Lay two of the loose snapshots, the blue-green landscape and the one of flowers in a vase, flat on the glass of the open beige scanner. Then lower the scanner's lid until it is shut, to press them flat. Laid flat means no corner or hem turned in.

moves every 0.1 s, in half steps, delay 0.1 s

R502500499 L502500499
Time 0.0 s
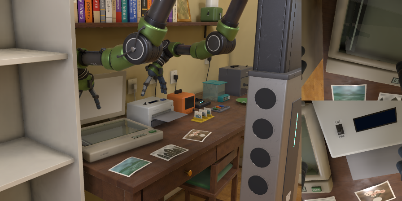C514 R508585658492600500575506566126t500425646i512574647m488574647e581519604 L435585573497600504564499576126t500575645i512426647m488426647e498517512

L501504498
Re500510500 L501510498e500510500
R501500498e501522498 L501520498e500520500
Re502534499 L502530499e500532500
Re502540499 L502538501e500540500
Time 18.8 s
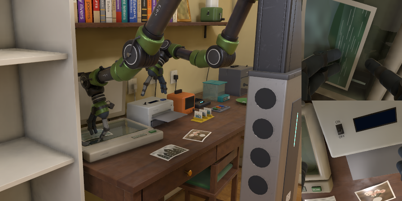C514 R508585658492600500575506566126t500425646i512574647m488574647e581533603 L446615583484598513575520437033t500527646i512477647m488477647e496523530

R515504489506490500500t500512500i500488500m500488500 L502484494506498508500t500497500
R526506480510484501500t500511500i500489500m500489500 L507472481509494513500
R536506474512478501500t500510499i500490499m500490499 L514464462509490515500
R541510469515474500500t500511500i500489500m500489500 L523462436510484517500
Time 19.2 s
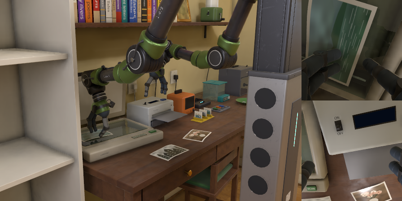C514 R511586656492600503571503570107t500437646i512561647m488561647e583534601 L446612582480597516575526439031t500525646i512477647m488477647e500527526

R543510470516472500500t500511500i500489500m500489500 L530468411510478517500
R544514468517472498500t500512500i500488500m500488500 L537478390510472517500
R544514468517472498500t500511500i500489500m500489500 L543486377510472517500
R544514468517472498500t500511500i500489500m500489500 L547494370509474519500
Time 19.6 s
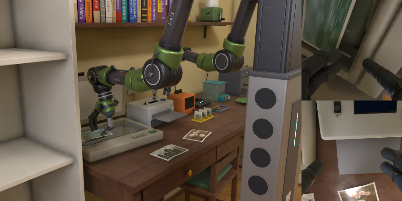C514 R518588651491599512559496581080t500451646i512548647m488548647e588537594 L451606567469593518579536450031t500524646i512477647m488477647e514537509

R544514468519472499500t500511500i500488500m500488500 L549496368509476519500
R544516468519472499500t500512500i500488500m500488500 L549496368509478521500
R544520468519472499500t500512500i500488500m500488500 L545490369509478521500
R544522468517472498500t500512500i500488500m500488500 L538486369508480523500
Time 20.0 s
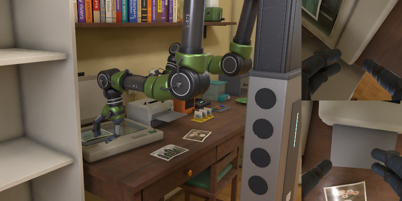C514 R525590646489597521545486588053t500464646i512534647m488534647e595539586 L458605545456588518580548464031t500524646i512477647m488477647e534541490

R544522468517472498500t500503499i500498499m500498499 L528478371507478522500
R545524468517472498500t500503499i500497499m500497499 L507474372505476522500
R545526468518472496500i500499500m500499500 L483470376503474521500
R545528468518472496500t500504500i500497500m500497500 L456470383503474521500
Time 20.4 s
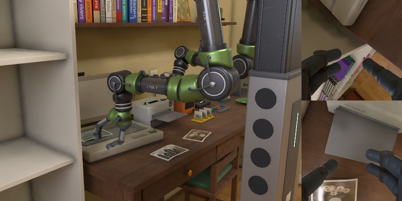C514 R533593641485595528529477593039t500471645i512528646m488528646e602541578 L461601523443581515577559477031t500524646i512477647m488477647e554538479

R544530468518472496500t500503500 L436470390503472521500
R544532468518472496500 L424468397503472521500
R543530470518472496500 L418466402505474522500
R543530472517472498500t500501500i500499500m500499500 L424468410505476522500
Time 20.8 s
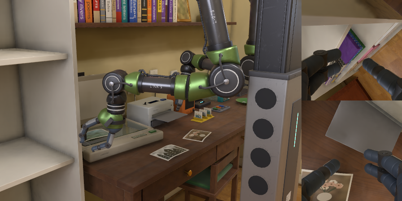C514 R540598636482592535513467593034t500474645i512526646m488526646e609541570 L451595504432573507572568490031t500524646i512477647m488477647e560537484

R540530473517472498500i500497500m500497500 L434470419503480519500
R538530475517472498500t500501500i500499500m500499500 L456478441502486515500
R537528479518470496500t500501500i500499500m500499500 L474486466501492511500
R534528480518470496500 L491496487
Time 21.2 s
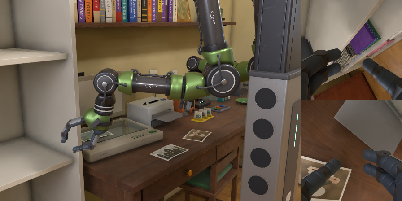C514 R546603632476588541497457590031t500475645i512524646m488524646e616539562 L440590491424565501565576499031t500524646i512477647m488477647e557538489

R532526481518472496500t500501500i500499500m500499500 L499500498499498502500
R529526483518472496500
R526524486517472498500t500501500
R524524488517472498500t500501500i500499500m500499500
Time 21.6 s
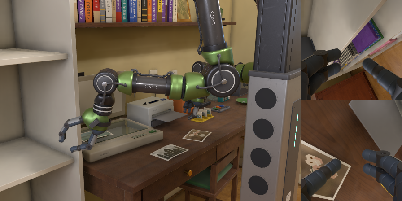C514 R552607629471584545481449584030t500476645i512523646m488523646e622538556 L439589490423564500564577500031t500524646i512477647m488477647e557538490

R524524488517472498500t500499500
R522524487518472496500
R522526487518472496500
R520526489518472496500
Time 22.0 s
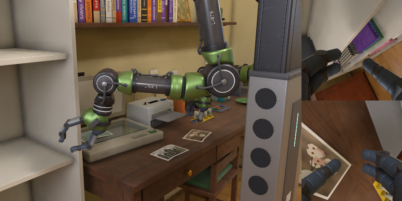C514 R556611627463579548465440572030t500476645i512522646m488522646e626535551 L439589490423564500564577500031t500524646i512477647m488477647e557538490

R518530486518472496500i500501500m500501500
R516532488516474496500
R513534489513476497500
R513536491511480497500
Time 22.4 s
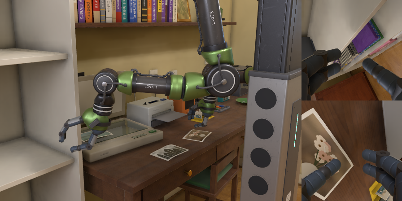C514 R558615625458576549455435561030t500476645i512523646m488523646e629534549 L439589490423564500564577500031t500524646i512477647m488477647e557538490

R508536494509486498500
R505530495
hold
hold
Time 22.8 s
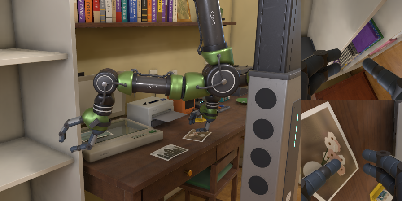C514 R559621624454574549449433554031t500476645i512523646m488523646e630534548 L439589490423564500564577500031t500524646i512477647m488477647e557538490

hold
R500502500
hold
hold
hold
R500504500
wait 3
R502510501
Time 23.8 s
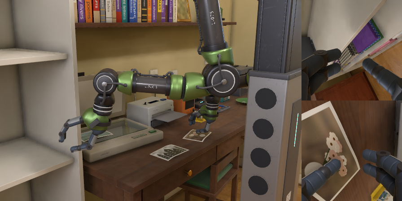C514 R559621624454574549449433554031t500476645i512523646m488523646e629534548 L439589490423564500564577500031t500524646i512477647m488477647e557538490

R504518501
R504524501
R503526497
R506518483
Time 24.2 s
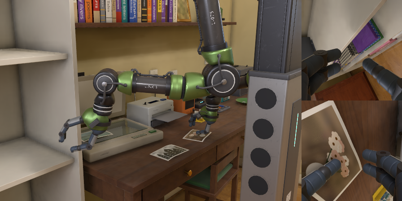C514 R560624624454574549449433554031t500476645i512523646m488523646e628534549 L439589490423564500564577500031t500524646i512477647m488477647e557538490

R512512464
R522506440t500498501
R527504420
R533504407t500496502
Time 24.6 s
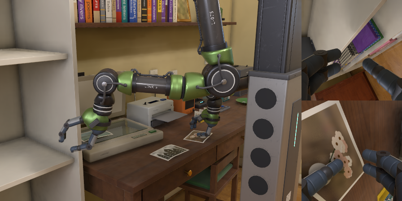C514 R561625619455574549450433554027t500479644i512523646m488523646e632533548 L439589490423564500564577500031t500524646i512477647m488477647e557538490

R533504405t500495502
R528506423t500494502
R522506446t500493502
R514504471 L500502500
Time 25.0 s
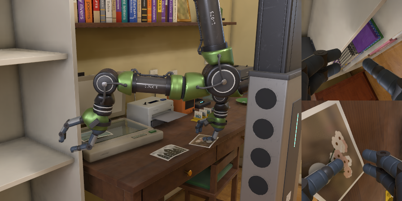C514 R566625603455574550450433554027t500479645i512523646m488523646e650527554 L439589490423564500564577500031t500524646i512477647m488477647e557538490

R508500486t500492502
R504486493t500491502
R503474497t500491502
R502476499
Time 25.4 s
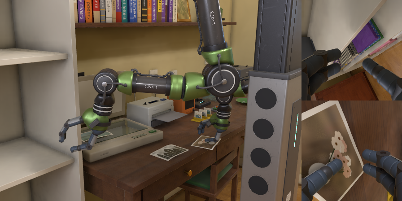C514 R567624601455574549449433554032t500474646i512523646m488523646e653526556 L439589490423564500564577500031t500524646i512477647m488477647e557538490

Rt500501499
Rt500505499
hold
hold
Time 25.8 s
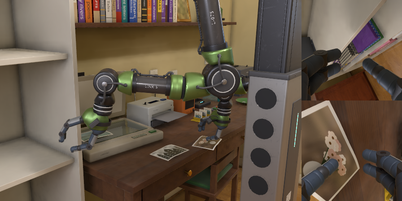C514 R568621601455574549449433554033t500474646i512523646m488523646e653525555 L439589490423564500564577500031t500524646i512477647m488477647e557538490

hold
R526502486500496500500
R553502472500492500500
R579502459500488500500
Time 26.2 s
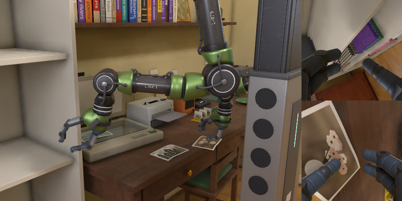C514 R571621599454574548448433553031t500475646i512523646m488523646e656523554 L439589490423564500564577500031t500524646i512477647m488477647e557538490

R584506456500486500500
R569528464
R543550476500494500500
R510558494
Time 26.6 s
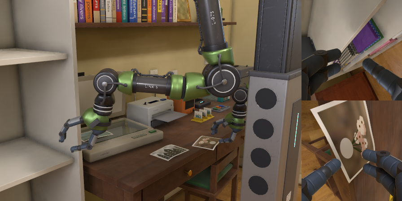C514 R582623593451574546445433550031t500475646i512523646m488523646e663517552 L439589490423564500564577500031t500524646i512477647m488477647e557538490

R483552508500498500500
R466534518
R460518518t500505499i500496500m500496500
R469504515t500506499
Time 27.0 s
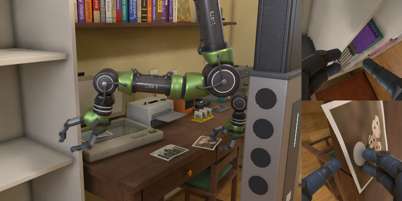C514 R580631594450574545445433549031t500476646i512523646m488523646e658521552 L439589490423564500564577500031t500524646i512477647m488477647e557538490

R483498508i500496500m500496500
R495494503t500504500i500496500m500496500
R500492500t500504500i500496500m500496500
R500492500t500504500i500496500m500496500
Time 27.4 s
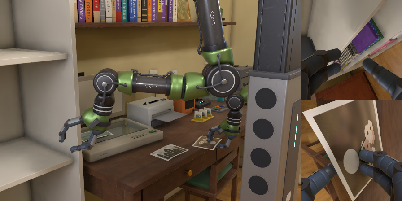C514 R577630595450574545445433550018t500482645i512518646m488518646e655523551 L439589490423564500564577500031t500524646i512477647m488477647e557538490

R500490500t500504500i500496500m500496500
R500490500t500504500i500496500m500496500
R500490500t500504500i500496500m500496500
R500492500t500504500i500496500m500496500
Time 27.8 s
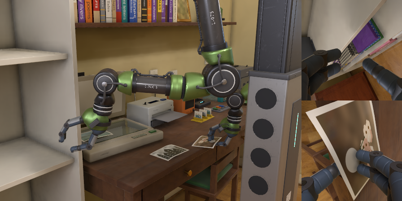C514 R577628595451574545445433550009t500487645i512513646m488513646e656522551 L439589490423564500564577500031t500524646i512477647m488477647e557538490

R500492500t500504500i500496500m500496500
R500496500t500504500i500496500m500496500
Rt500504500i500495500m500495500
R500502500t500505500i500495500m500495500
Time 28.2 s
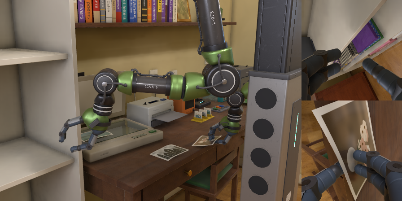C514 R577627595450574545445433550002t500491645i512510647m488510647e657522551 L439589490423564500564577500031t500524646i512477647m488477647e557538490

Rt500505500i500494500m500494500
Rt500506499i500493499m500493499
Rt500501499i500492499m500492499
Rt500504498i500495498m500495498
R497492503t500506498i500495498m500494498
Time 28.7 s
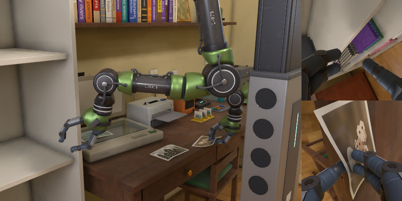C514 R577627595450574545445433550000t500491647i512507649m488508649e657522551 L439589490423564500564577500031t500524646i512477647m488477647e557538490

R490472508
R477446517
R460422527
R439412536497502503500
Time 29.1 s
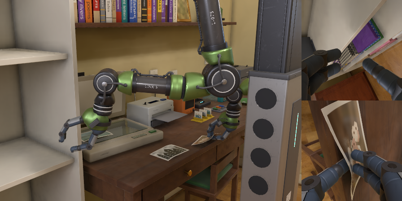C514 R575621597450574545445433550000t500492647i512508648m488507648e657521549 L439589490423564500564577500031t500524646i512477647m488477647e557538490

R417414540497504505500
R399426540494506507500i500495498
R384442532494508509500
R374454523494510509500
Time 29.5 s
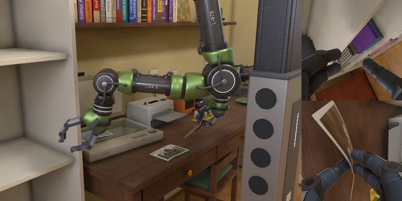C514 R561607603450574544448433553000t500493647i512508648m488507648e652524549 L439589490423564500564577500031t500524646i512477647m488477647e557538490

R368464513494510507500
R366470508495508505500m500495498
R366474508497508503500
R366474508499510502500
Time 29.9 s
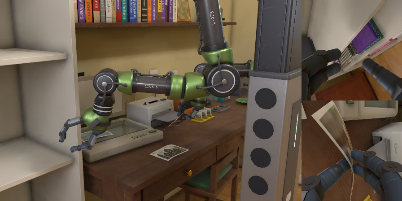C514 R538600606449574545453433558000t500493647i512508648m488507648e640533561 L439589490423564500564577500031t500524646i512477647m488477647e557538490

R365472510500510500500
R365472510502512499500
R363474510502512499500
R364480508503514497500
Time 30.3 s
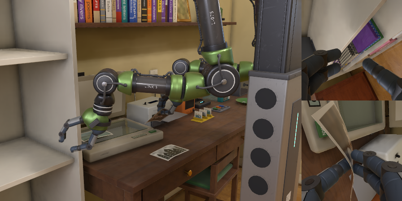C514 R515596608453573549457432560000t500493647i512508648m488507648e621539570 L439589490423564500564577500031t500524646i512477647m488477647e557538490

R362484507503516495500
R366496508504516493500
R369516511504516491500
R385544511502514492500
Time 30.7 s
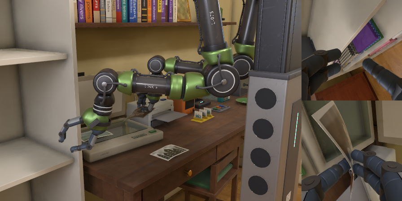C514 R489594610461574555461432562000t500493647i512508648m488507648e589539577 L439589490423564500564577500031t500524646i512477647m488477647e557538490

R412574514502510494500
R443590512
R469588508
R486574505
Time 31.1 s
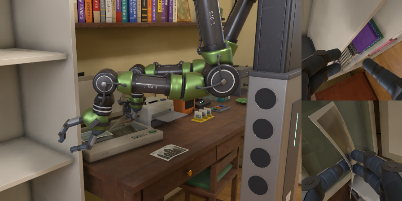C514 R476607612466574558462433564000t500493647i512508648m488507648e572535579 L439589490423564500564577500031t500524646i512477647m488477647e557538490

R495560503
R498542501
hold
hold
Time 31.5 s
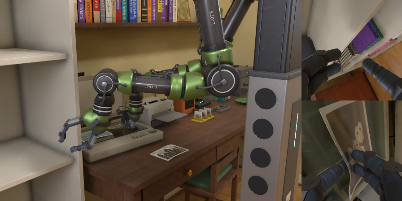C514 R476615613466574558462433564000t500492647i512508648m488507648e569533580 L439589490423564500564577500031t500524646i512477647m488477647e557538490

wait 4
R502502499
hold
hold
hold
R501502502487500493500
R501504502475500485500
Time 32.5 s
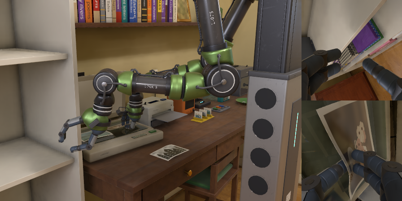C514 R476615613466574557462433564000t500492647i512508648m488508648e568533580 L439589490423564500564577500031t500524646i512477647m488477647e557538490

R499502504466500479500
R499502502462500478500
R499502502460500477500t500501498i500499498m500499498
R502502499460500477500t500491499i500508498m500508498
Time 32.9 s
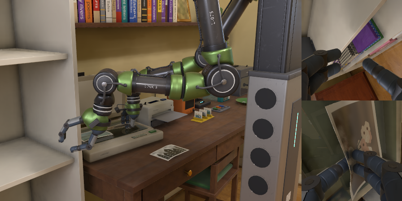C514 R476615613473586545456448573000t500492647i512509649m488508649e562530584 L439589490423564500564577500031t500524646i512477647m488477647e557538490

R503502497461500475500t500485499i500513498m500514498
R505502497464500478500t500484499i500514499m500514499
R505502495474500483500t500485500m500513500
R508502494t500487500i500504500m500505500
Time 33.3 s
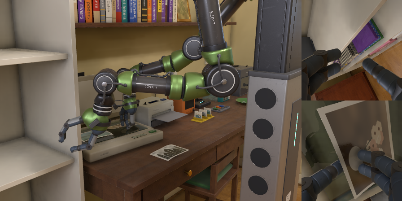C514 R476615612487597522450475583023t500481644i512521646m488521646e548519592 L439589490423564500564577500031t500524646i512477647m488477647e557538490

R506502491t500490501m500501500
R506502491
R506502493
Rt500496502
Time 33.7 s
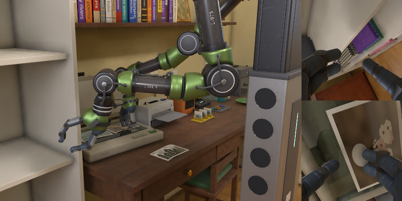C514 R477615611490598517449480584033t500473644i512523646m488524647e547518593 L439589490423564500564577500031t500524646i512477647m488477647e557538490

Rt500498502
hold
Rt500500501
hold
R499496498505500503500t500489500i500510500m500510500
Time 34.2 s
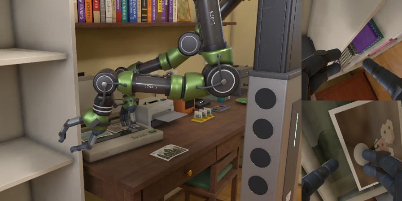C514 R477615610490598517449480584034t500473646i512523646m488524647e547519592 L439589490423564500564577500031t500524646i512477647m488477647e557538490

R493480494511500507500t500478499i500518500m500518500
R481454485520498511500t500472498i500521500m500520500
R461422475531494514500t500484499
R443404464539492518500t500498500
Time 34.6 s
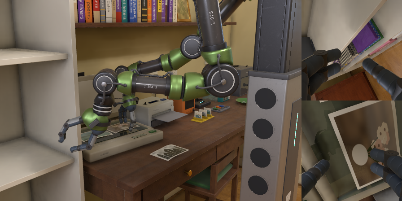C514 R476612610487597522450475583066t500454645i512538647m488538647e551522590 L439589490423564500564577500031t500524646i512477647m488477647e557538490

R429398457540490521500t500505501i500503500m500503500
R426400452540490523500
R424402449539490525500
R428402450539492527500
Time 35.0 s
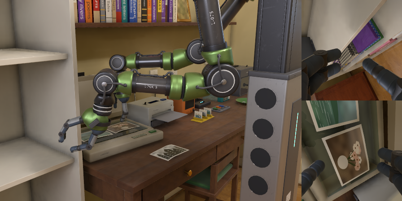C514 R463593603473586544450449570075t500453646i512545647m488545647e554525579 L439589490423564500564577500031t500524646i512477647m488477647e557538490

R432400451536492530500
R433400458535490532500
R433400464535490532500
R436408477535490532500
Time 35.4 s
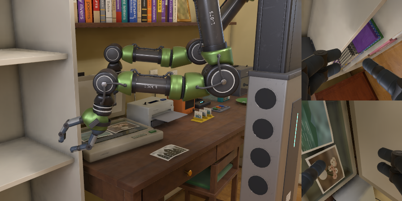C514 R452578596459571557456430556075t500453646i512545647m488545647e553525574 L439589490423564500564577500031t500524646i512477647m488477647e557538490

R441416489535492532500
R439434513534492529500
R428448539530492527500
R423466558522492520500
